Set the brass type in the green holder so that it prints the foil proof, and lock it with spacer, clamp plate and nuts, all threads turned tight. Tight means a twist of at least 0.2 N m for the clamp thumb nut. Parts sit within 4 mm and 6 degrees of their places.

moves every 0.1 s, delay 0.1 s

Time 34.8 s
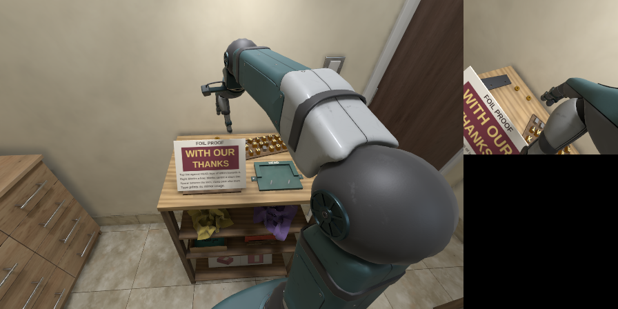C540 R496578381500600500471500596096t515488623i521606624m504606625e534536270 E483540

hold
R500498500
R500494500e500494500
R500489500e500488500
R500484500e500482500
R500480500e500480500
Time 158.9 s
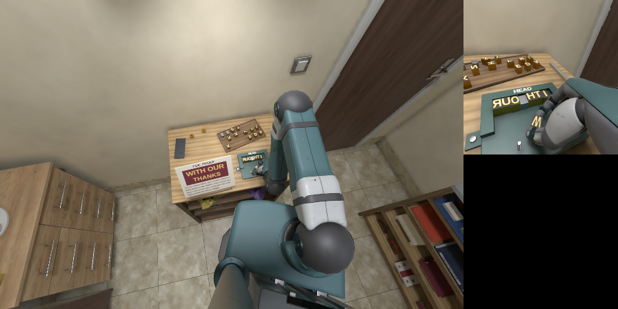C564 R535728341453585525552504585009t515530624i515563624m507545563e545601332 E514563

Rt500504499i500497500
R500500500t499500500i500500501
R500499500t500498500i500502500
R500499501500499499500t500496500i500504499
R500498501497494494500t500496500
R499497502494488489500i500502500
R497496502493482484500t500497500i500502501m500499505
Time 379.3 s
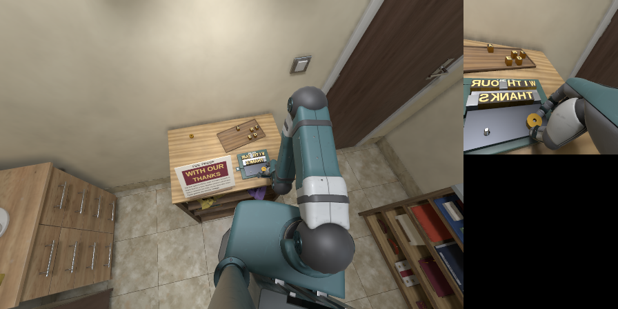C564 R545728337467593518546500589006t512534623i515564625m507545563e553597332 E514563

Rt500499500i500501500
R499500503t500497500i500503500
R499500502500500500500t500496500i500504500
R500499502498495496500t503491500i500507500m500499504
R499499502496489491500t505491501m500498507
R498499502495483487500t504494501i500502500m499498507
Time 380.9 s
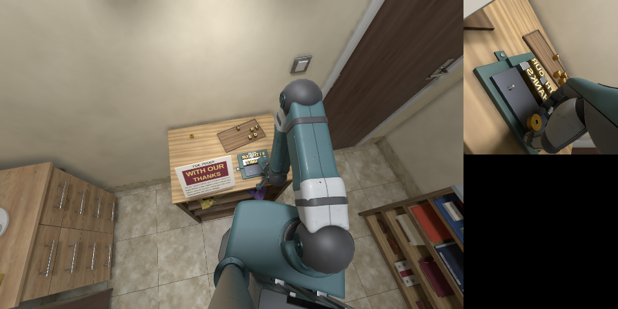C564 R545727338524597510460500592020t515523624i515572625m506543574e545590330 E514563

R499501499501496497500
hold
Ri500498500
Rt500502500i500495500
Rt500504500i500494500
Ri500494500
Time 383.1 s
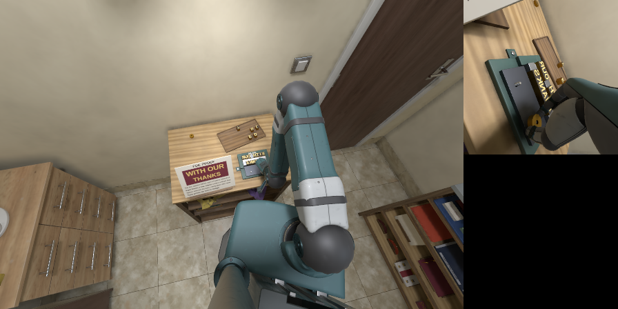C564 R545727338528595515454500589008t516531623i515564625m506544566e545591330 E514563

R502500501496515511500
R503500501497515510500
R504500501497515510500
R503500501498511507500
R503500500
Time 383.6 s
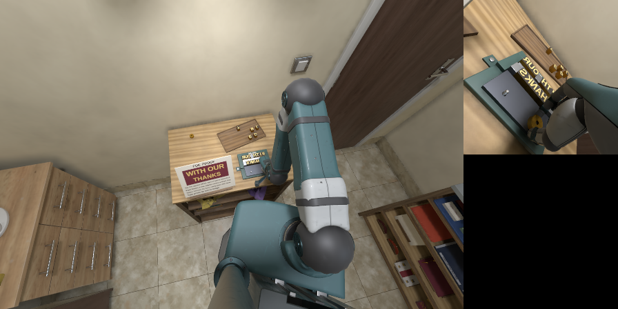C564 R545728338513599503477500597008t512531623i516563625m506545563e548589330 E514563

Rt508532486
hold
R502500500500501500500t509534484i506467483
R503500500499505503500t509536483i506465482
R504499500499511507500t510536483
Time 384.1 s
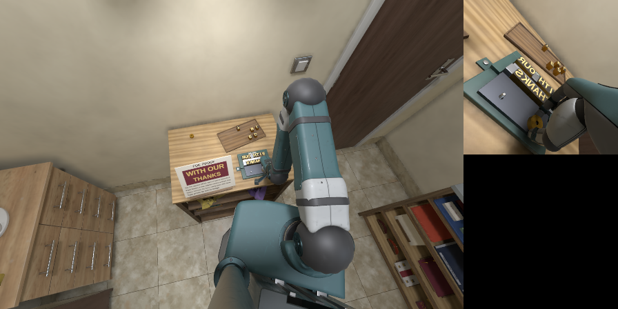C564 R545728338508600502484500599008t512531623i516563624m506545563e548589330 E514563

R504500500499515510500
R504500499500516510500
R505500499500516510500
R505500498501515510500t513536482
R504500498501511507500
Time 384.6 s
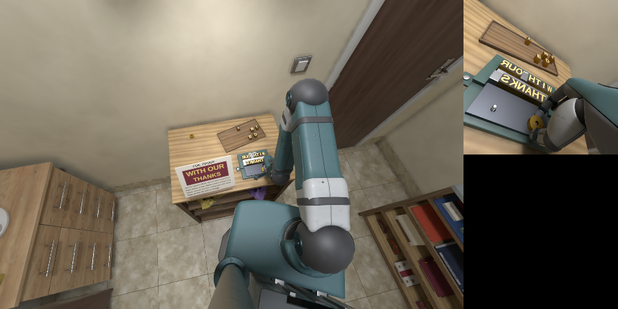C564 R545727339491600501510500599007t509531623i517562624m506545563e550589330 E514563

Rt516536482i505466482
hold
hold
R504500498500507504500t518536482
R505500498502513509500
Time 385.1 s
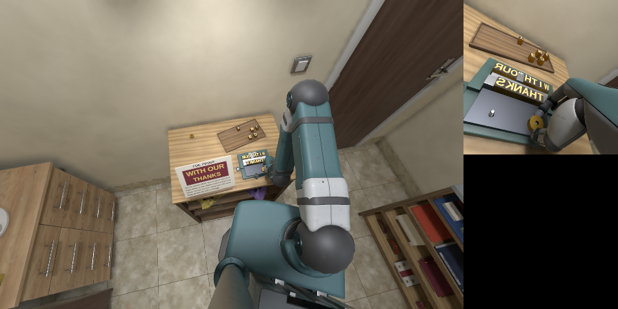C564 R545727338487599503516500599007t508532623i518562625m506545563e551590330 E514563

R505500497503516511500
R505501497503516511500
R505501497504515511500t519536482
R505501497505515511500
R504501497503510508500t520536482
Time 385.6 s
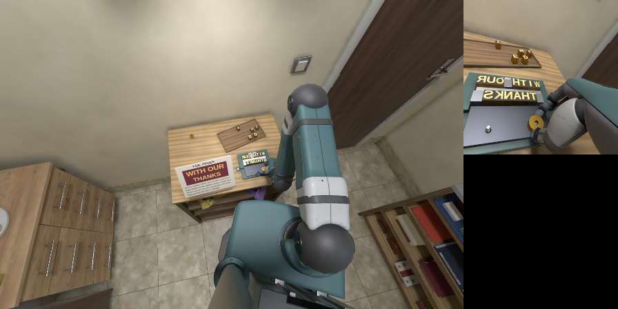C564 R545727338470594514542500591007t508532622i518563625m506545563e553595331 E514563

hold
hold
R500500500500500500500t522536481i506465481
hold
hold
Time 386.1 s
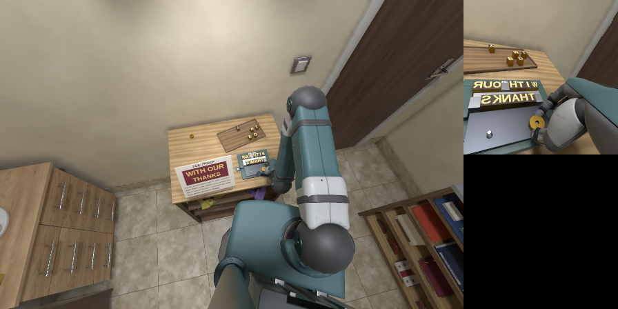C564 R545727338466592517546500589007t508532622i517563625m506545563e553597331 E514563

Ri507466482
R502500499t516532486i506469486
R503500499t509514496i501486496
R504500499500502500500t500499500i501500500
Rt501497500i501502500
Rt501495500i501504500
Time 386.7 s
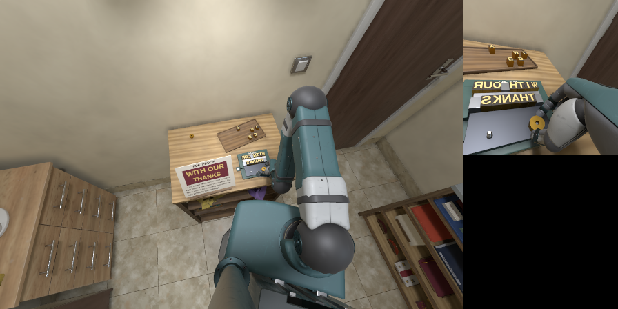C564 R545727338466592518546500589008t507531622i515564626m506545563e553597331 E514563

R503499499t504490501i499508500m500499504
R502498500t506491501i499508499m500498507
R500495500t505494502i499504500m500498508
R500491500t504499501i499500500m500500506
R499484501500499500500m500501505
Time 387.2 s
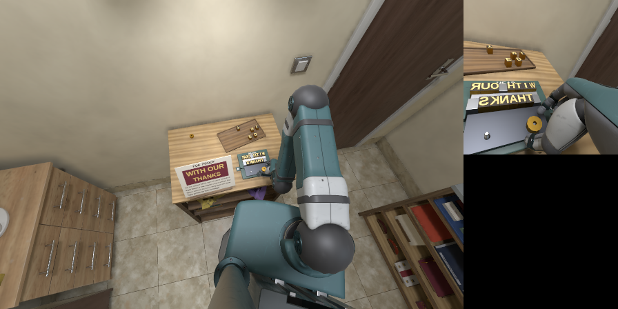C564 R546726338466592518547500588022t513521624i515573625m506543570e553596331 E514563

R496479502500498500500
R484482509499493498500i500499500
R468490518498486496500
R455495525498481495500
R447496528498479494500
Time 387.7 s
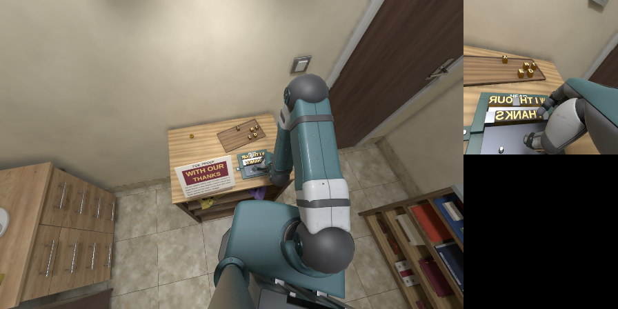C564 R539719342467594513537500593021t515522624i515572625m506544574e547585329 E514563

R444497529498478494500
R443497529499479494500
R443497529500480494500
R443499528500481494500
R442501528500482494500
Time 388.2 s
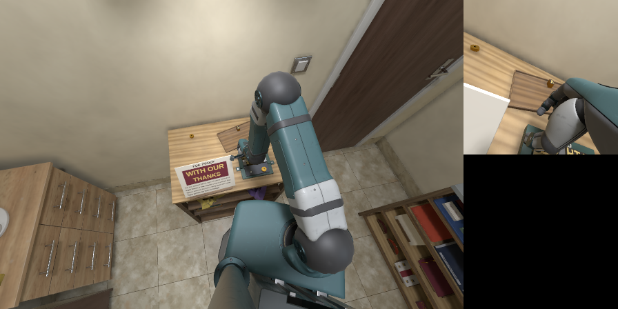C564 R508717358478598499496500600021t515522624i515572625m506544574e528579323 E514563

R443502527500483495500
R444504527501484495500
R444505528502485495500
R444507527502485495500
R445508527502486495500
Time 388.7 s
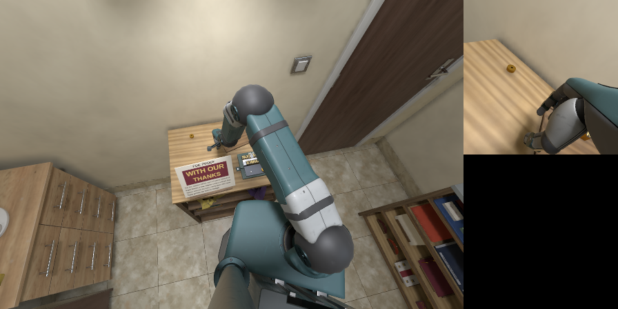C564 R481719371489599495469501595021t515522624i515572625m506544574e514585320 E514563

R446509526502487496500
R448508525502488496500
R454507522503489497500
R463506519503491497500
R472505515502494498500
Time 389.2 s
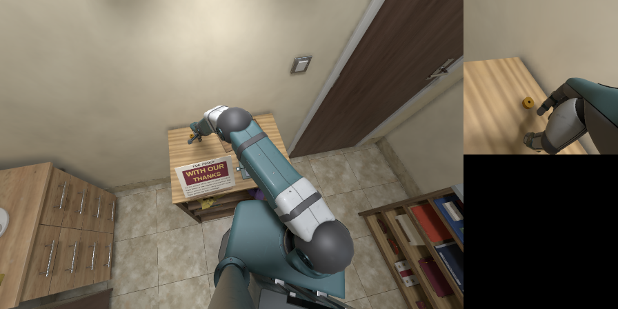C564 R452724386499600497446502584021t515522624i515572625m506544574e505602318 E514563

R479504510501496499500
R489503505501498500500
R496501502
hold
hold
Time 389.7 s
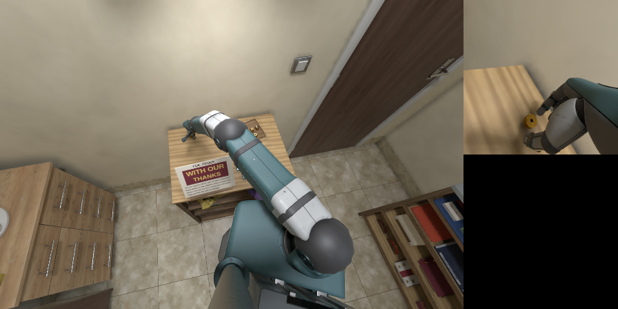C564 R445725390501600498442502581021t515522624i515572625m506544574e502612317 E514563

R499503503
R497506507
R497510508
R497511507
R499511504
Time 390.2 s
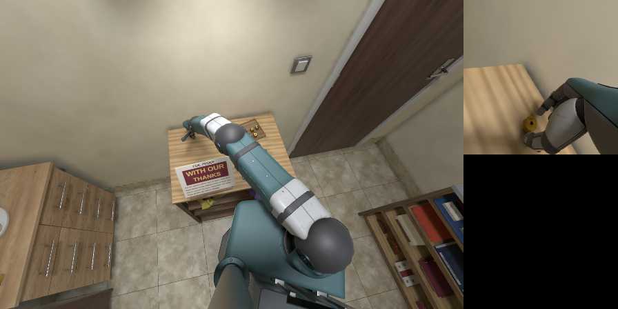C564 R443728392501600498442502581021t515522624i515572625m506544574e502618317 E514563

R500509502
R500507500
R500505500
hold
hold
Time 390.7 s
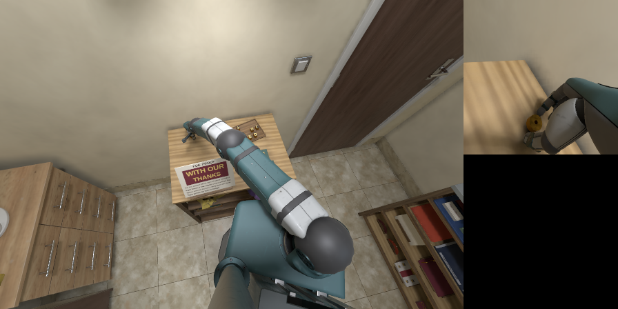C564 R443732393501600498442502581021t515522624i515572625m506544574e503625316 E514563

hold
Rt500504500i500495500
R500500500
Rt500504500i500494500
Rt500504500i500494500
Rt500504500i500494500
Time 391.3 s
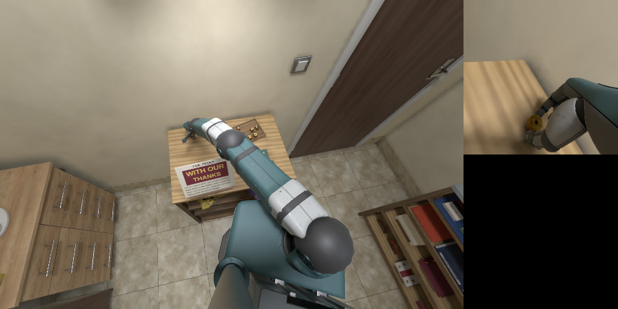C564 R443732393501600498442502581015t515525624i515568626m506544574e503625316 E514563

Rt500504500i500494500
Rt500501500i500496499
Rt501505499i501493498m500500499
Rt501510497i502490496m500500497
Rt501511497
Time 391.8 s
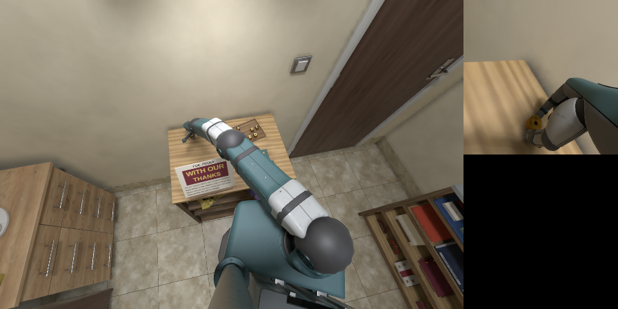C564 R443732393501600498442502581012t515527625i515564626m506544573e503625316 E514563

R500497500t501512497i501489497m500500497
R500492500m500500497
R502484499m500500497
R506476497i502489497m500500497
R517475493500501500500
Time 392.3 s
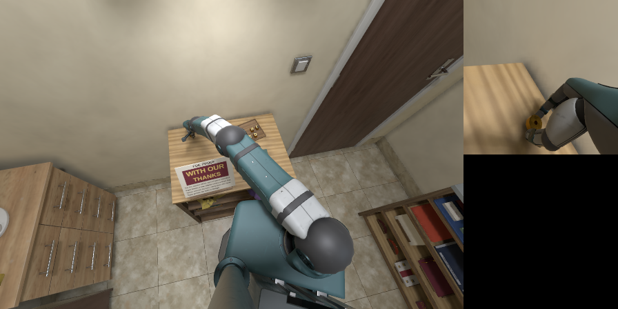C564 R443729393501600498442502581011t515528624i515563625m506544569e503621316 E514563

R533482485500503500500m500500497
R546488477500505500500
R552490474499505500500
R554491473499505499500m500500497
R554493471499505499500
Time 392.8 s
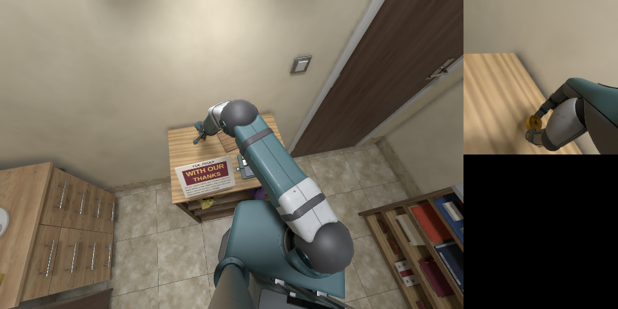C564 R464719383500600499448501585011t515528624i516563625m506544565e507596319 E514563

R553495469499506500500
R552496468499506500500
R551498467500506500500
R550500465500506499500
R549501463499506499500
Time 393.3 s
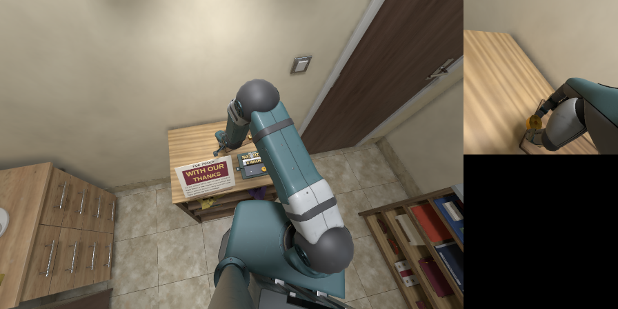C564 R491717366500600499457501590011t515528624i516563625m507544563e517580319 E514563

R547502462499506499500
R547503461499507500500
R547504461500508500500
R545503463500508500500
R540503467499508499500
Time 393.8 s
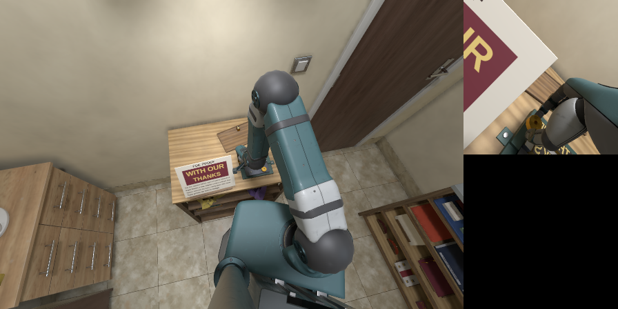C564 R516718345500600499469501595011t515528624i516563625m507544563e526577321 E514563

R532505474499506499500
R522510483500504499500
R512513491500503500500t503511497m500501500
R505511497
R502506500
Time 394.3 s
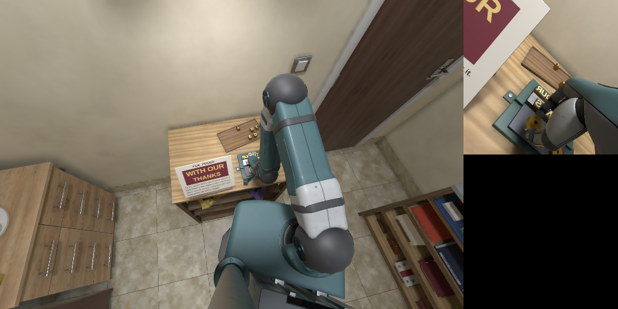C564 R528723335500600498478502598011t515528624i516563625m507544563e534582326 E514563

R501502500
hold
R500500500
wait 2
R500501501
R500503501t500511498
R500503501
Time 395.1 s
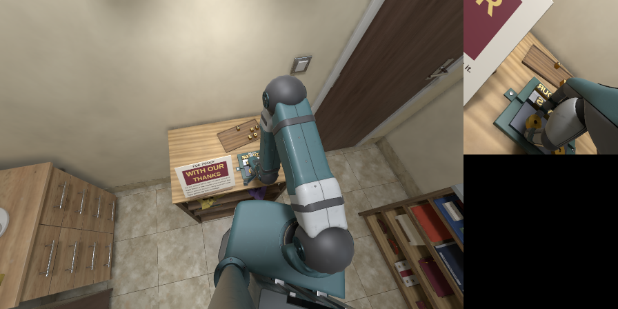C564 R528724335500600498478502598011t516528624i516563626m507545563e534584327 E514563

R500503500
R501503500
R501502500
R500501500
hold
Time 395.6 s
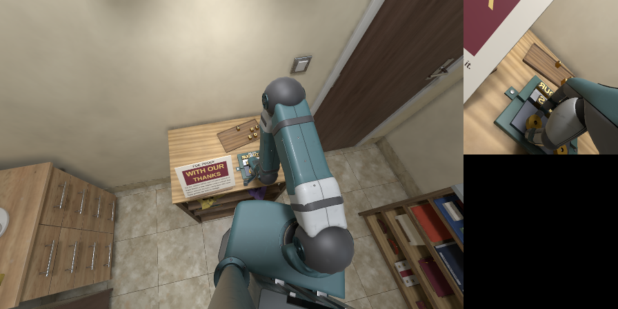C564 R528725335500600498478502598011t515528625i516563625m507545563e534586327 E514563

hold
hold
R500501500
R500502500
R500502500
R500502500500501501500
